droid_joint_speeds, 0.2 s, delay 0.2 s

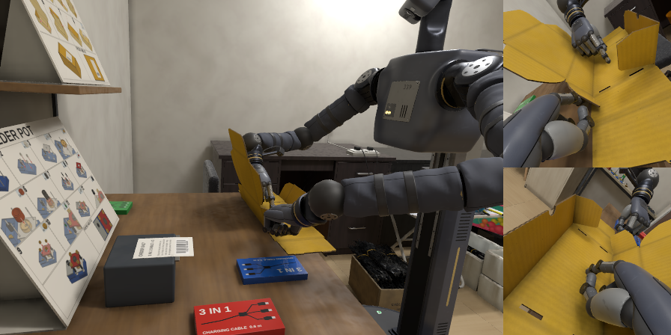R joints 38 33 -49 88 85 -70 -61, 489 -95 785, 0 9 -100, -4 99 9, 0, tips 33 78 94, 29 109 122, 5 40 64, -10 37 59, -22 38 55. L joints 46 53 -69 89 115 -41 -68, 513 178 791, 8 -26 -96, -28 92 -27, 0, tips 32 -78 95, 29 -110 121, 5 -40 64, -10 -37 59, -22 -38 55. Torso joints 681. Base. Camera 758 859 1133, -23 -95 -22, -97 22 5

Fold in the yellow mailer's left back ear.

[0.00, 0.00, 0.00, 0.00, 0.00, 0.00, 0.00, 0.99, 0.000, 0.000, 0.000, -0.001, 0.007, -0.001, 0.000, 0.000, 0.000, 0.000, 0.000, 0.000, 0.000, 0.000, 0.000, 0.18, -0.15, -0.35, 0.30, -0.91, 0.47, 1.17, 1.00, 0.000, 0.000, 0.000, 0.000, 0.000, 0.000, 0.000, 0.000, 0.000, 0.000, 0.000, 0.000, 0.000, 0.000, 0.000, 0.000, 0.000, 0.000, 0.00]
